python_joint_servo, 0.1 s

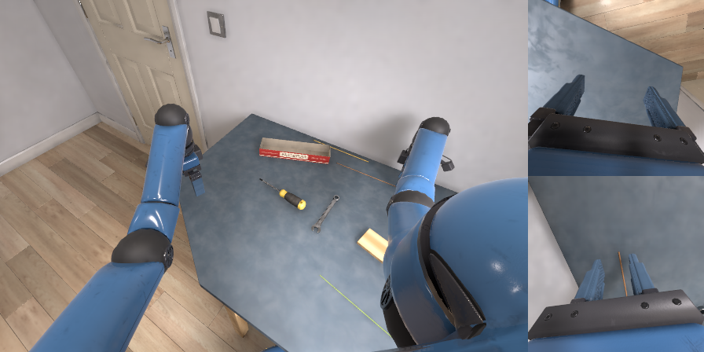R joints 56 50 50 0 -100 -89, 423 -731 36, 0 0 -100, -54 84 0, 40. L joints -25 56 55 0 -111 -55, 652 -47 129, 0 0 -100, 98 17 0, 94. Torso joints 564. Base. Head -25 48. Camera 102 -34 708, 61 -28 -74, -42 -91 0
right.servo_j([0.984, 0.865, 0.879, 0.000, -1.745, -1.558])
right.gripper.move(0.040)
left.servo_j([-0.430, 0.972, 0.963, 0.002, -1.939, -0.967])
left.gripper.move(0.094)
torso.move(0.564)
base.move(0.000, 0.000, 0.000)
head.move(-0.438, 0.837)

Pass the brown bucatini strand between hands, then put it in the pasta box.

right.servo_j([0.984, 0.864, 0.875, 0.000, -1.741, -1.557])
right.gripper.move(0.024)
left.servo_j([-0.430, 0.972, 0.960, 0.002, -1.936, -0.967])
